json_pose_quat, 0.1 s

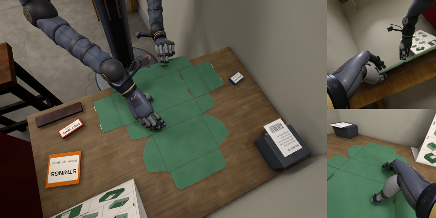R 615 -11 20, 9 47 -88, 100 -2 9, 96, tips 15 -11 123, 21 106 124, 4 106 125, -13 106 122, -28 103 103. L 410 105 7, 89 -22 -41, -42 -2 -91, 15, tips 15 -30 124, 24 -60 125, 7 -61 125, -10 -40 66, -22 -39 60. Base. Camera 844 -111 631, -35 19 -92, 39 92 5
{"right": {"position": [0.615, -0.011, 0.020], "rotation": [0.139, -0.684, -0.685, -0.207], "gripper": 0.096, "thumb": [0.015, -0.011, 0.123], "index": [0.021, 0.106, 0.124], "middle": [0.004, 0.106, 0.125], "ring": [-0.013, 0.106, 0.122], "little": [-0.028, 0.103, 0.103]}, "left": {"position": [0.410, 0.105, 0.007], "rotation": [0.311, -0.556, 0.629, -0.446], "gripper": 0.015, "thumb": [0.015, -0.030, 0.124], "index": [0.024, -0.060, 0.125], "middle": [0.007, -0.061, 0.125], "ring": [-0.010, -0.040, 0.066], "little": [-0.022, -0.039, 0.060]}, "base": [0.000, 0.000, 0.000]}

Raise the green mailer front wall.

{"right": {"position": [0.615, -0.011, 0.013], "rotation": [0.134, -0.684, -0.685, -0.209], "gripper": 0.087, "thumb": [0.012, -0.008, 0.123], "middle": [0.004, 0.107, 0.125], "ring": [-0.014, 0.107, 0.122], "little": [-0.028, 0.104, 0.102]}, "left": {"position": [0.411, 0.105, 0.007], "rotation": [0.310, -0.556, 0.629, -0.446], "gripper": 0.008, "thumb": [0.015, -0.034, 0.124], "index": [0.024, -0.055, 0.125], "middle": [0.007, -0.057, 0.125], "ring": [-0.010, -0.040, 0.067], "little": [-0.021, -0.039, 0.060]}, "base": [0.000, 0.000, 0.001]}
